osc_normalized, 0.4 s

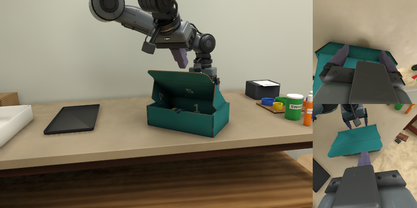R 152 -55 238, 62 -5 -79, -8 -100 0, 0. L 375 -43 72, 0 0 -100, -8 -100 0, 94. Base. Camera -501 -320 317, 84 46 -28, 47 -88 -4

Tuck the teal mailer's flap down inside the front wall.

[0.043, -0.004, -0.066, 0.000, 0.000, 0.000, 0.99, -0.019, -0.003, -0.018, 0.000, 0.000, 0.000, -1.00, 0.000, 0.000, 0.000]
